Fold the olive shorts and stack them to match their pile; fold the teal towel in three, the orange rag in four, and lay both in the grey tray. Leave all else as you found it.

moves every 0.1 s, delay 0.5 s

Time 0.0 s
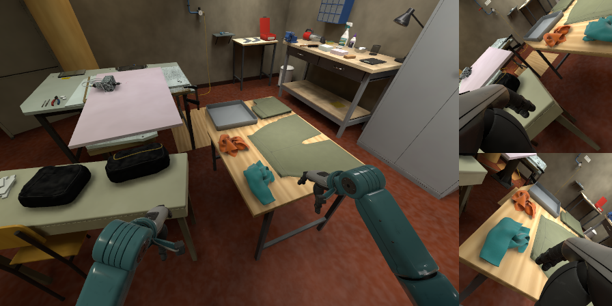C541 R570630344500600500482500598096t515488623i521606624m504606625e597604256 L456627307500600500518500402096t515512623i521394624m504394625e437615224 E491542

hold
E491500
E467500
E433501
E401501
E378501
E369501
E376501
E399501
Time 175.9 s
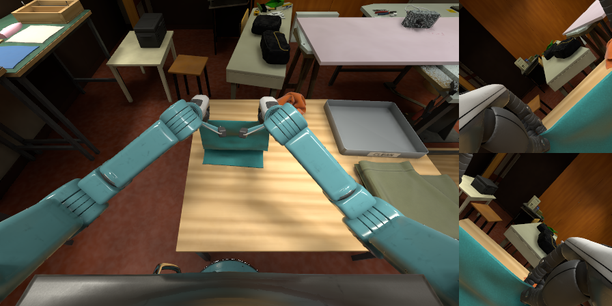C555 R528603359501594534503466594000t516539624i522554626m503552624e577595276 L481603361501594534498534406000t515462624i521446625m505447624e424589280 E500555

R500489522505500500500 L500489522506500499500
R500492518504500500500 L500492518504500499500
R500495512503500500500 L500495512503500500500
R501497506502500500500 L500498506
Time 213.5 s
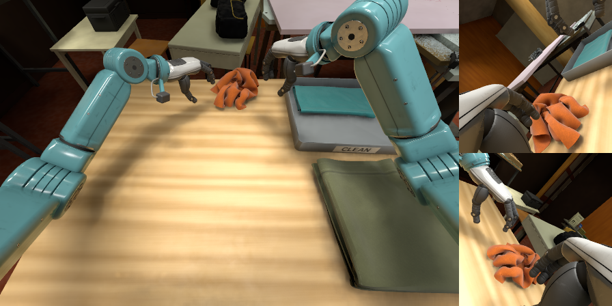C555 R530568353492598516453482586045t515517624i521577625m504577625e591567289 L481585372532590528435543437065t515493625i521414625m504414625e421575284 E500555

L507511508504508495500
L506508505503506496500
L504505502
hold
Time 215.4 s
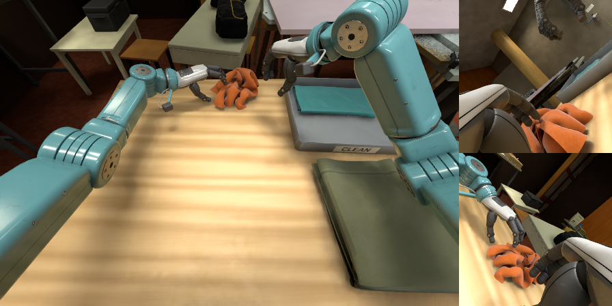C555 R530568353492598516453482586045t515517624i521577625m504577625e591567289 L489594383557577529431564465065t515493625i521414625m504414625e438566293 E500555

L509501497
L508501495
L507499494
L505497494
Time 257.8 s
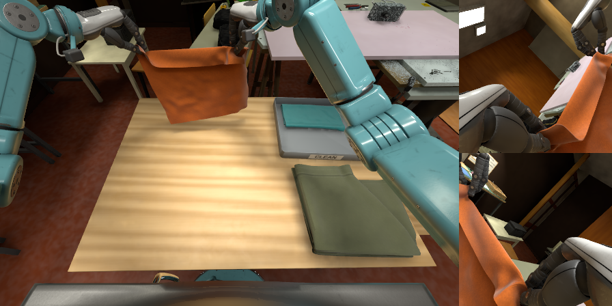C555 R505558380481593532452463579000t516537625i521550626m505551626e569560302 L439558379533584544449554433000t515461626i521447626m505451627e398565282 E500555

hold
hold
hold
hold
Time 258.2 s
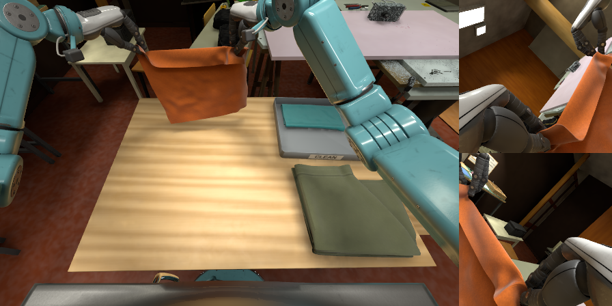C555 R505558380481593532452463579000t516537625i521550626m505551626e569560302 L439558379533584544449554433000t515461626i521447626m505451627e398565282 E500555

hold
R500506499 L500505498
R500513497 L500511496
R500521495499500500500 L500518494500501500500
R501524493 L500521492
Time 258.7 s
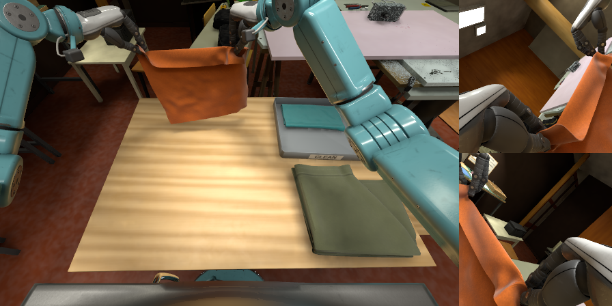C555 R505558380481593532452463579000t516537625i521550626m505551626e569560302 L439558379533584544449554433000t515461626i521447626m505451627e398565282 E500555

R501524491499500499500e509512493 L500521490
R501522489499500499500e510511493 L500520488500501500500
R500520486e509512492 L500519485500502500500
R500519483498500499500 L499518482499503500500
R500517480 L500516479499503500500
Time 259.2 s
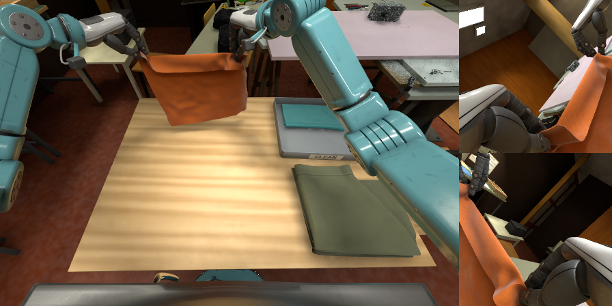C555 R505564379481593532452463580000t516537625i521550626m505551626e571565300 L439563377533584543449554433000t515461626i521447626m505451627e397569279 E500555

R500516478498500499500 L500516478500503500500e488507479
R500516478 L500517478
R499516478498500499500 L499517478500502500500
R500517479498500499500 L500517479500503499500
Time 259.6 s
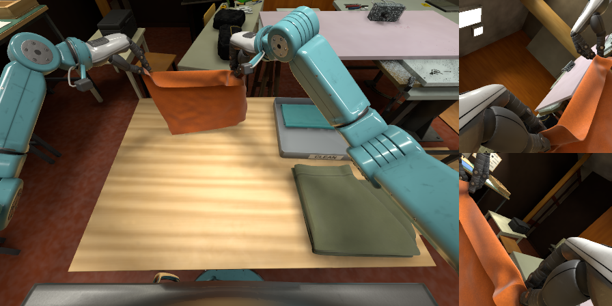C555 R505574374482593531452465580000t516537625i521550626m505551626e574571296 L439572372534584543448555435000t515461626i521447626m505451627e395574272 E500555

R500517480498500499500 L500517480500503499500
R500517480498500499500 L500518480500503499500
R500517480497500499500 L499517480500503500500
R500518480497500498500 L499518480501503499500
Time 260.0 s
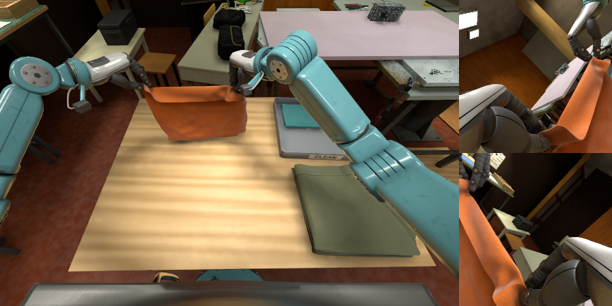C555 R505581364483594528451467581000t516537625i521550626m505551626e578577292 L440579362535584542445555436000t515461626i521447626m505451627e390577263 E500555

R500518481 L500518481501503499500
R500518481498500499500 L500518480500503499500
R500518481498500499500 L500518480500503500500
R500518480498500498500 L499518480500503500500
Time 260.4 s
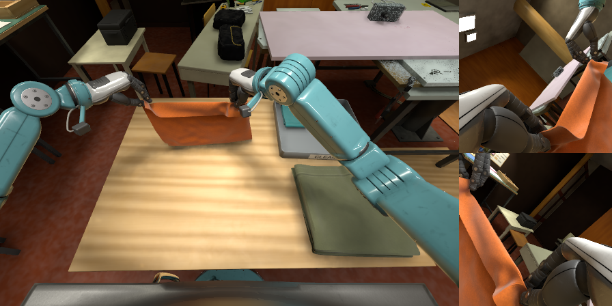C555 R505588356484595526451470582000t516537625i521550626m505551626e580582288 L440586354538583540443555439000t515461626i521447626m505451627e388580254 E500555

R500518480498500498500 L499518481501503500500
R499517481498499499500 L500518481501503499500
R499518481497499499500 L501518480500503499500
R500518481497500499500 L500518480500503499500
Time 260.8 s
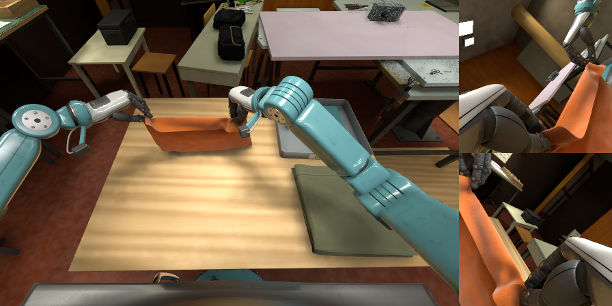C555 R505595347486596523451473583000t516537625i521550626m505551626e582587283 L440593345541582540442557442000t515461626i521447626m505451627e387583245 E500555

R500518481497500498500 L499519481
R500518481 L500519481500503500500
R500519481498499499500 L500518481500503500500
R500518481497499499500 L500518481500503499500
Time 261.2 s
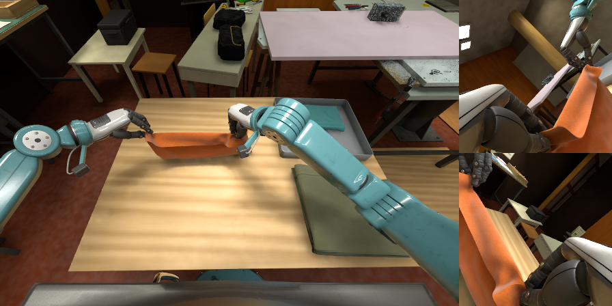C555 R505603339488597520449477583000t516537625i521550626m505551626e583591277 L440601337543581539440558445000t515461626i521447626m505451627e388586237 E500555

R500518481497500498500 L500519481501503499500
R499518480498500498500 L500519480501503500500
R500518480498499498500e505505489 L499518480500503500500
R500518480497499498500e505504490 L500518479500503499500
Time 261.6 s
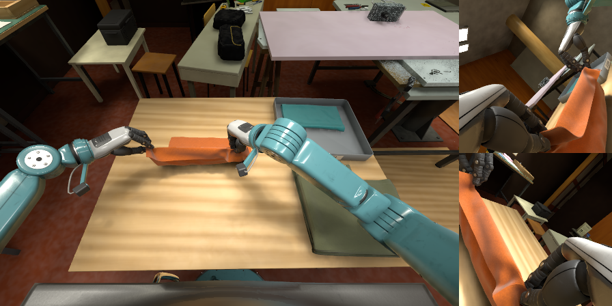C555 R506611331490598517449480584000t516537625i521550626m505551626e585594272 L440609329545581538438559448000t515461626i521447626m505451627e389588229 E500555

R500518479496499498500e503505489 L499518478500503499500
R499517477496499498500e502506488 L500518476501504499500
R499517477496499498500 L500517477501504499500
R500517482496499498500 L500518481501504498500
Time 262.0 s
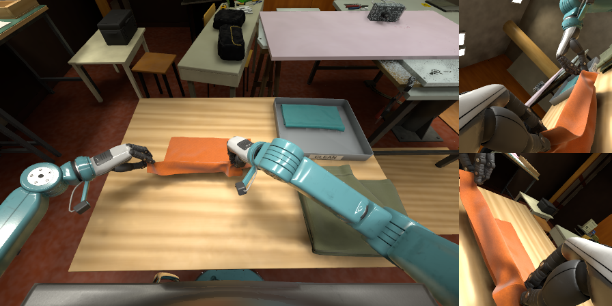C555 R506618322492599513448485584000t516537625i521550626m505551626e586597267 L440617320547580537437560451000t515461626i521447626m505451627e392591222 E500555

R500518488496500498500 L499519487501504498500
R500519495496500497500 L500520494500503499500
R499519500496500497500 L500519500500503499500
R499516503497500498500 L500516502
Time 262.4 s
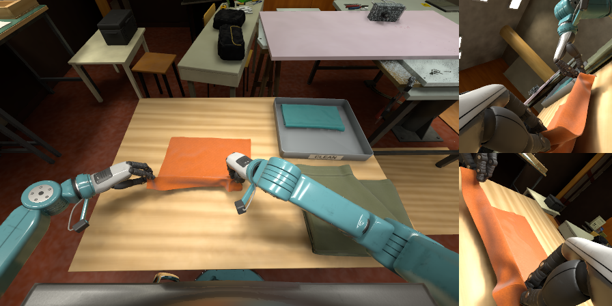C555 R506626313495600508446490584000t516537625i521550626m505551626e587599262 L440624311550579535435561455000t515461626i521447626m505451627e396592215 E500555

R500512504498500499500 L500512502500502499500
R501507502 L500506501
L500502501
R500500500
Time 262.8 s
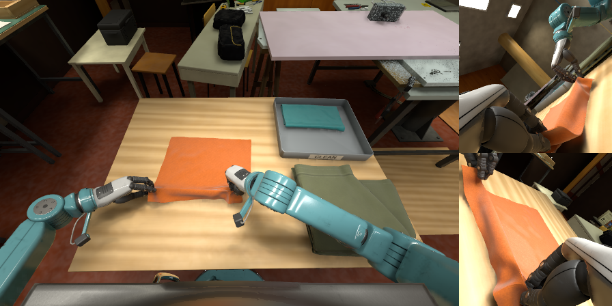C555 R506633308499600502446497584000t516537625i521550626m505551626e586601260 L440632306554577534435563459000t515461626i521447626m505451627e400595215 E500555

hold
hold
hold
L499500500
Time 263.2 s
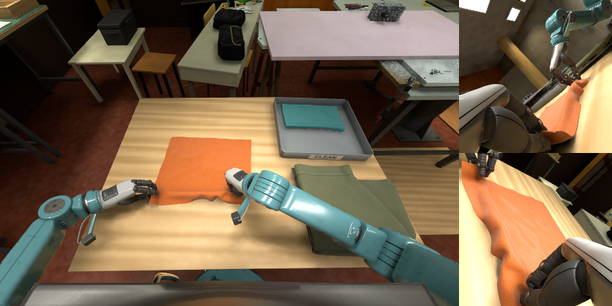C555 R506638309500600500446500584000t516537625i521550626m505551626e586601260 L440636307555577533435564460000t515461626i521447626m505451627e401596217 E500555

R499500501
L499500500501500500500
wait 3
R500504499t504536482i497477488m500487493 L500499500t504462481m500513492
R500507499t502524489i499488494m499497496 L500498500t503474488i499514493m500504495
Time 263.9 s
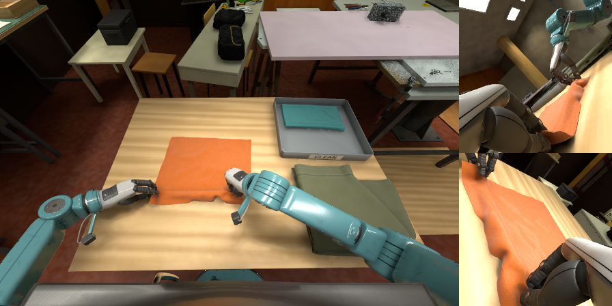C555 R506638310500600500446500584000t516537625i521550626m505551626e585601260 L440636307555577533435564460000t515461626i521447626m505451627e401596217 E500555

R501506498t500498498i500510501m500514500 L499499500t501500497i500493500m499485501
R502502498t499480500i500525500m500527501 L498500499t500519499i499485499m499477499
R503501497t499475500i499524500m501522500 L498500499t499522500i499481500m499479500
R502500497i499520499m501516499 L498499499t499520500i499482499m500486498
R502500496t500491500m501507499 Lt500508500i500491500m500495499
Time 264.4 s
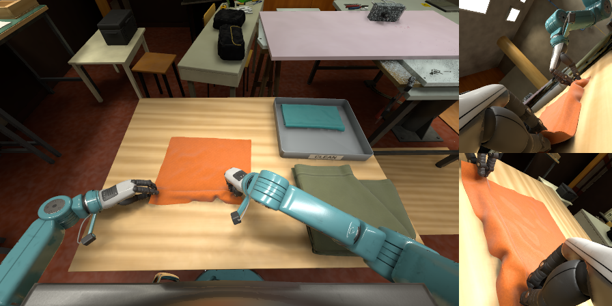C555 R506639309500600500446500584000t516537625i521550626m503551626e585601260 L440636307555576533435565461000t515461626i521447626m505451627e401596216 E500555

R502500496i500503500m500503500 L499500499t500501500
R502500497 L498500498
R502500497
R502500497 L498500499
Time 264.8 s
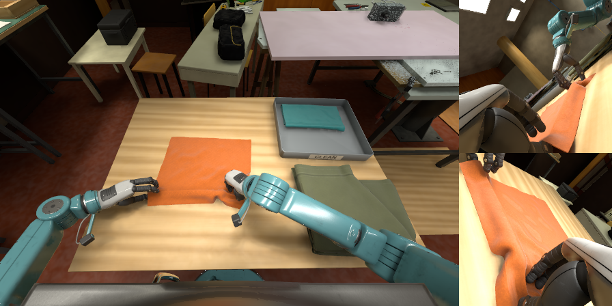C555 R507640308500600500446500584039t515520625i521573626m504574626e586601259 L439635306555576533435565461033t515477625i521431626m504428626e401596216 E500555

R502500496
R502500496 L498500499
R503500496 L498500499
R503500497 L498500499
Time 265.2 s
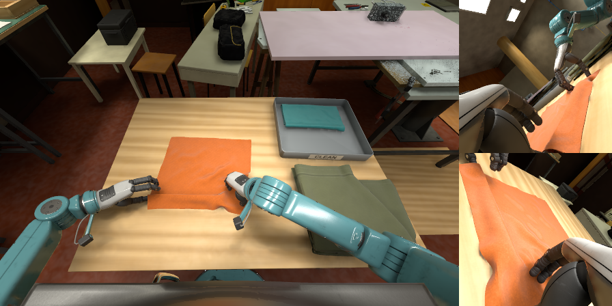C555 R507640307500600500446500584049t515515625i521578626m504579625e587601257 L439635306555576533435565461041t515481625i521426626m504425625e400596216 E500555

R502500497 L498500498
R501500497 L495499497
R501500498 L492498496
R501500498 L491498495
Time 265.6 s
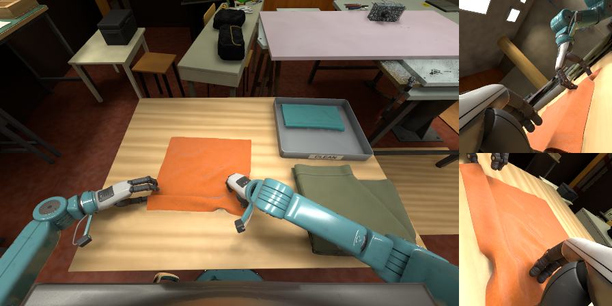C555 R508640305500600500446500584049t515515625i521578626m504579625e589601256 L438635306555576533435565461040t515481625i521426626m504425625e400596216 E500555

R501499498 L492498495
R501494499 L492495495499499501500e492492494
R501489500500501500500 L493492496498497503500
R500485500500502500500 L493491496498497503500
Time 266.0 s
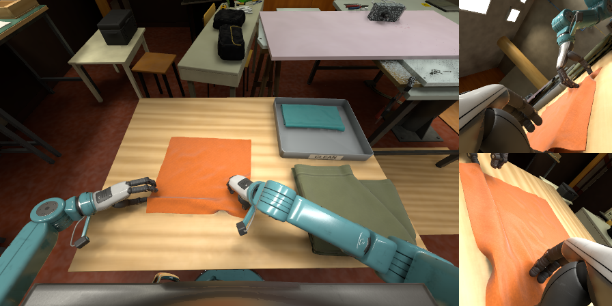C555 R509640304500600500446500584049t515515625i521578626m504579625e589601256 L436635304555576533435565461040t515481625i521426626m504425625e399595215 E500555

R500485500 L494491496498497503500
R500485500500501500500 L494490496499497503500
R499486500500501500500 L495490496499497502500
R499491500 L496494498499498501500
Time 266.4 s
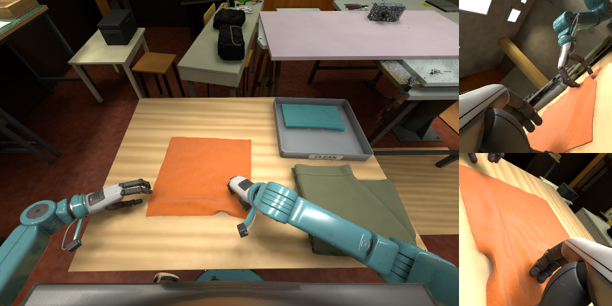C555 R510638304500600500446500584049t515515625i521578626m504579625e590601256 L433633302554577533434563459040t515481625i521426626m504425625e397592212 E500555

R500497500
hold
hold
R500499503500502500500t500504500i500497500m500497500e500499504 L502499502499497501500t500501500i500499500m500499501
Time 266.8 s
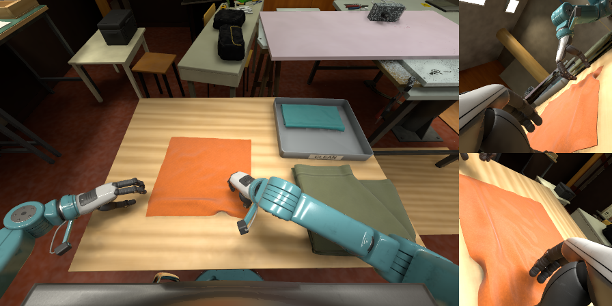C555 R510632304500600500448500585049t515515625i521578626m504579625e589601257 L430629301549580534433559455040t515481625i521426626m504425625e394589208 E500555

R501498506500504500500t500505500m500499500 L505498506497495503500
R502498509500506500500t501512498i500493499m500496499 L507497509495492505500
R502498510500507500500t500503500i500498500m500499500 L509497511494489505500
R501498511500507500500t500498500i500501500m500498500 L510497511494488505500
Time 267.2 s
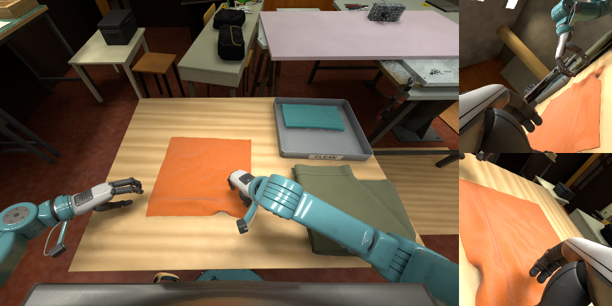C555 R510630304500600500448500585049t515515625i521578626m504579625e588601257 L429629300548581533434559453040t515481625i521426626m504425625e394588207 E500555

R501498511500507500500 L510497512494489506500
R502498511500507500500 L509498513494489506500
R502499511500507500500 L510498513495489505500
R501499511500507500500 L511498512495488505500
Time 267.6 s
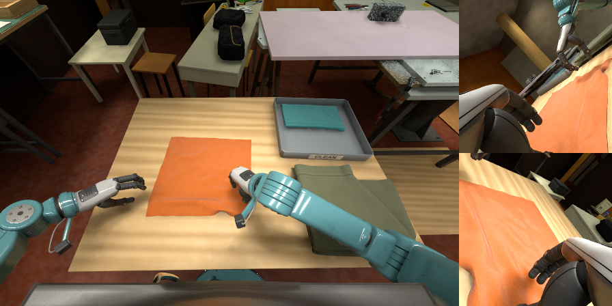C555 R510629307500600500455500589036t516523624i521573625m504576625e587601259 L432628304540586533437551442042t515481625i521425626m504424626e391586207 E500555

R501500511500507500500 L510498512494488506500
R501499511500507500500 L509499513494488506500
R501500510500507500500 L508500514494488505500
R501500510501508500500 L508500514493488504500
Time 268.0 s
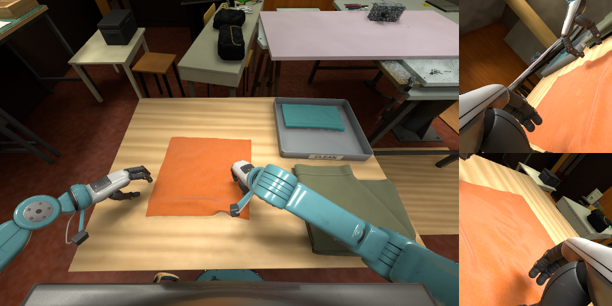C555 R511629311500600500464500593042t515519624i521575626m504575625e584601260 L435627309527591530443541429042t515481625i521425626m504424626e386581212 E500555

R501501510501508500500 L508500513493488504500
R501502510500507500500 L508502513493488503500
R502503510500507499500 L508504514493487502500
R501504510500507500500 L508505514493488502500
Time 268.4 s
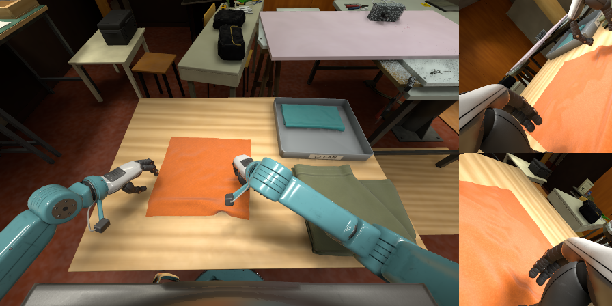C555 R511629316500600499474500597042t515518624i521575626m504575625e581602262 L439627314515595526454530417042t515481625i521425626m504424626e395592215 E500555

R501504510500507500500 L508506514493488502500
R501505511500507500500 L508507513492488503500
R500506510500507500500 L508508513492488503500
R500506509500507500500 L507507512494489502500
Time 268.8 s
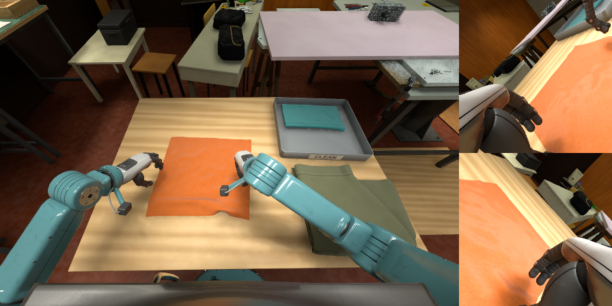C555 R511629320500600500485500599042t515518624i521575626m504575625e577602262 L442628320507598517469519407042t515481625i521425626m504424626e406601223 E500555

R500505508500506500500 L507506511495491501500
R501504506501504500500 L505505509496493501500
R501504504501503500500 L504505506497495501500
R500506502 L502507503498497501500
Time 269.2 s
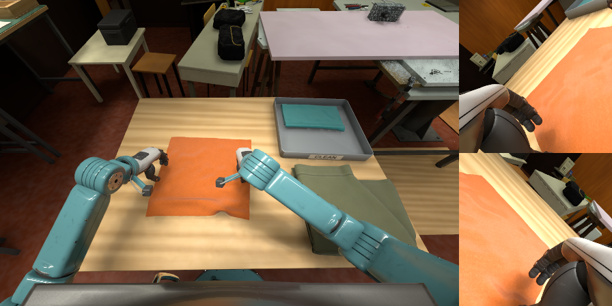C555 R512632325500600500495500600042t515518624i521575626m504575625e574602263 L445631325502600507485507401042t515481625i521425626m504424626e416605233 E500555

R499509501 L500509501
R500511500 L500511500
R500511500 L500511500
R500511500e502500500 L500510500
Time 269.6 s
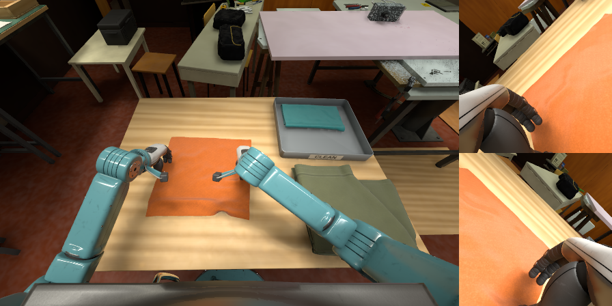C555 R512634327500600500502500600042t515518624i521575626m504575625e571602264 L447633329500600501496501400042t515481625i521425626m504424626e423607239 E500555

R500510499 L500510500
L500507499
R500502500
hold
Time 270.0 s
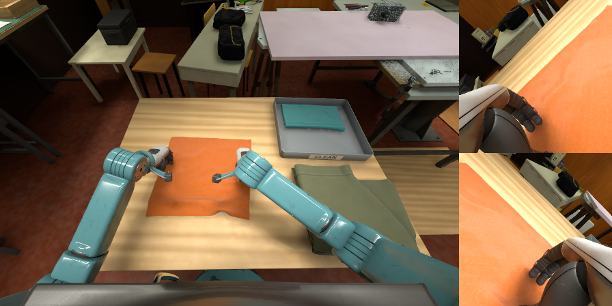C555 R512638328500600500503500600042t515518624i521575626m504575625e571603263 L447637329500600500498500400042t515481625i521425626m504424626e424607238 E500555

Lm500500499
Ri500499500 Lt500499500i500501500m500501500
Rt500505500i500495500m500495500 Lt500494500i500505500m500505500
R500502500
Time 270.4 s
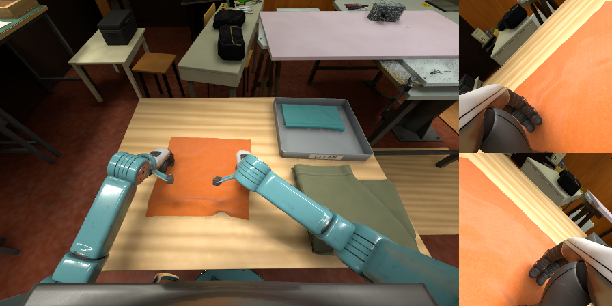C555 R512640328500600500502500600042t515518624i521575626m504575625e572603263 L447640329500600501497501400042t515481625i521425626m504425626e424607238 E500555

Ri500495500m500495500 Li500506500m500505500
Rt500505500i500494500m500495500 Lt500495500i500506500m500505500
R501503500i500494500m500495500 Lt500495500i500506500m500505500
Rt500505500i500494500m500495500 Lt500495500i500506500m500505500
Rt500505500i500494500m500495500 Lt500495500i500506500m500505500
Rt500505500i500494500m500495500 Lt500495500i500507500m500505500
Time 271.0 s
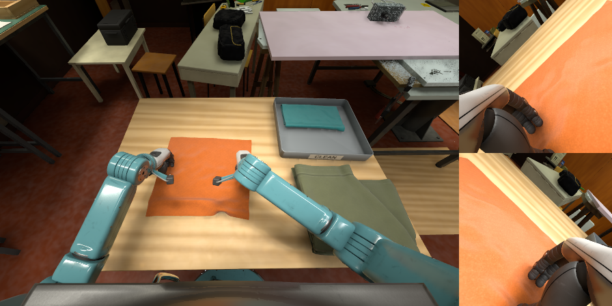C555 R512640328500600500502500600034t515521624i521571626m504570625e572603263 L447640329500600501497501400033t515476625i521429626m504429625e424607238 E500555

Rt500506500i500494500m500495500 Lt500495500i500507500m500505500
Rt500506500i500494500m500495500 Lt500494500i500507500m500505500
Rt500506500i500493500m500495500 Lt500494500i500508499m500505500
Rt501506500i500493500m500495500 Lt500494500i500508499m500505500
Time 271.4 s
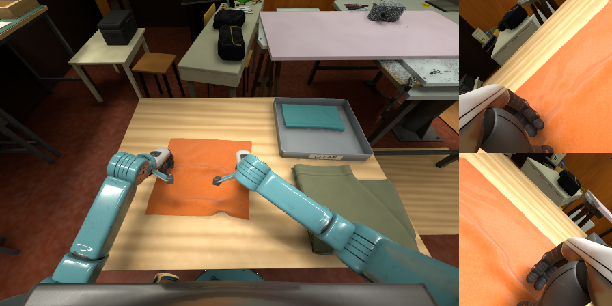C555 R512640328500600500502500600025t515525625i521564626m504564625e572603263 L447640329500600501497501400022t515472625i521435626m504435625e424607238 E500555

Rt501506499i500493499m500495500 Lt500493499i500508499m500505500
Rt500507500i500492499m500495500 Lt500493499i500506499m500505500
Ri500493499m500495500 Lt500493499i500506499m500505500
Rt500506500m500494500 Lt500493500i500506499m500506500
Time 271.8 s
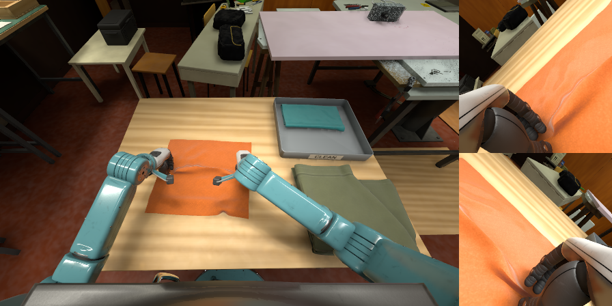C555 R512640328500600500502500600011t515531625i521556626m504557625e572603263 L447640329500600501497501400008t515465625i521443626m504442625e424607238 E500555

Rt500501499m500494499 Lt500498499m500506499
Rt501513496i499494498m500496498 Lt501490497i499507498m500503499
Rt502526491i498486494m501493496 Lt502476490i498515494m500507496
Rt504537484i497480490m501490494 Lt504464483i497521489m501510494
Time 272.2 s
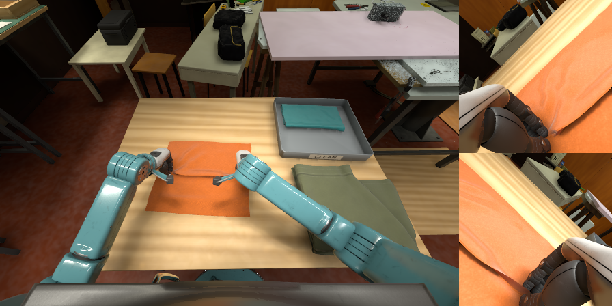C555 R512640328500600500502500600002t515535625i521549625m504553626e572603263 L447640329500600500497500400000t515462625i522448626m504447626e424607238 E500555

Rt505538482i497478488m501490494 Lt505461481i496524488m501511493
Ri498477488
Lt504463481
hold
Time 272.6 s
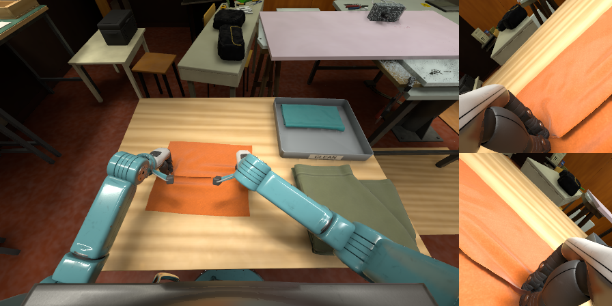C555 R512640328500600500502500600000t515536625i521548625m504548625e572603263 L447639329500600500497500400000t515462626i522450625m504451626e424607238 E500555

hold
R501498500t504537482 L499497500
R501491500 L499491500
R501483501t504538482 L499484501
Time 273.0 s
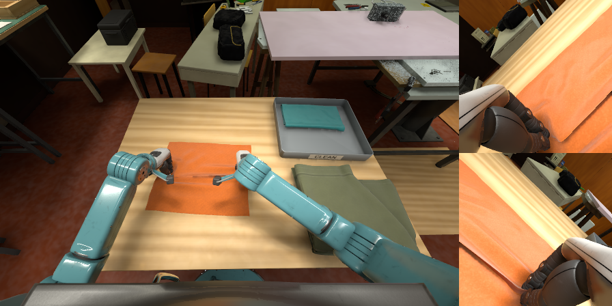C555 R512640328500600500502500600000t515537625i522548625m503547624e572603263 L447639329500600500498500400000t516460625i522451625m507450626e424607238 E500555

R500478501 L499479500
R500476501m502490495 L500476501501500500500i497519490
R500475501501500500500 L500476501502500500500
R500475501503500500500t504537481 L500476502502500500500
R500476502504500499500 L500476503503500500500
